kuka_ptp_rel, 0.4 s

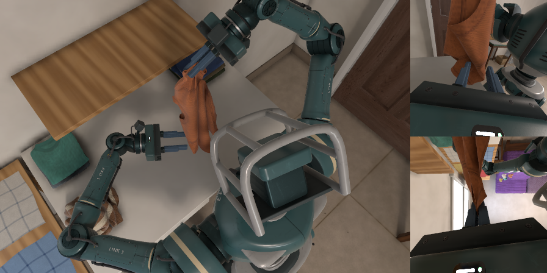R joints 130 45 -74 96 144 -66 154, 342 -41 1342, 10 88 -47, -98 0 -21, 4. L joints 77 40 -85 98 -16 68 -89, 352 1 1006, -58 -81 -11, -81 58 1, 36. Torso joints 322. Base. Camera 4 227 1891, 32 -30 -90, -67 -74 1

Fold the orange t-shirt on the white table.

R: PTP_REL {A1 0.03, A2 -0.05, A3 0.01, A4 -0.12, A5 0.02, A6 -0.07, A7 -0.01}
R: GRIP(6.0)
L: PTP_REL {A1 1.00, A2 -0.66, A3 -1.74, A4 1.32, A5 0.82, A6 -2.29, A7 -0.65}
